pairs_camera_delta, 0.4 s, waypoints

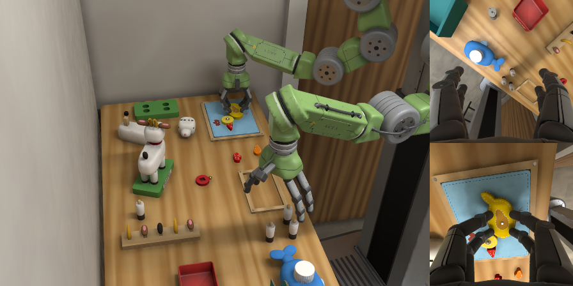R 72 -129 1909, 0 79 62, 100 -4 6, 27, tips 18 -21 147, 18 22 146, -18 22 146, -18 -22 146. L 145 127 1240, 0 79 62, -77 -39 50, 126, tips 18 74 147, 18 -74 147, -18 -74 147, -18 74 147. Base. Camera 1115, 0 -79 -62

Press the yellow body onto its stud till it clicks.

R: position x=+3 y=+15 z=+9 rotation rx=-0.1 ry=+0.1 rz=-0.2 grip=+1 thumb thumb_x=+0 thumb_y=-1 thumb_z=+0 index index_x=+0 index_y=+1 index_z=+0 middle middle_x=+0 middle_y=+0 middle_z=+0 ring ring_x=+0 ring_y=-1 ring_z=+0 | L: position x=+1 y=+0 z=+0 rotation rx=+0.0 ry=+0.4 rz=+0.3 | base forward=+0 left=+0 turn_left=+0.0
